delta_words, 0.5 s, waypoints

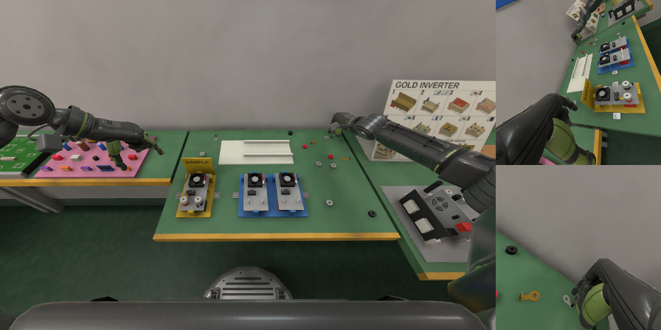R 365 464 582, -1 94 34, -1 -34 94, 0, tips 21 44 80, 18 48 125, 6 44 74, -10 40 66, -22 39 60. L -304 353 319, 0 100 0, -81 0 -58, 59, tips 15 4 124, 15 -97 125, 7 -44 74, -10 -40 66, -21 -39 59. Base. Head 0 50. Camera 500, 0 77 64, 100 0 0

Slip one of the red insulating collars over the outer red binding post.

R right 1 down 28 away 2 tipaway 0t500500500i499500500m500500500r500500500l500500500 L right 0 tipaway 0 open 1t500501500i500500500m500500500r500500499l500500500 B500500500
